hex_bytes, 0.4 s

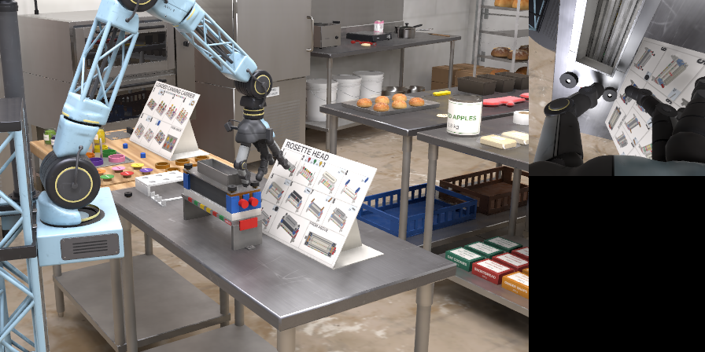R -32 637 2122, 0 100 0, 61 0 80, 36, tips 0 -35 177, 30 125 157, 0 24 177, -30 122 159. Base. Camera 841, 0 29 96, 100 0 0

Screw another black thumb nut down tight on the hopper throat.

5D271D803800800800CEC800806801800800800800800800800800800801800808
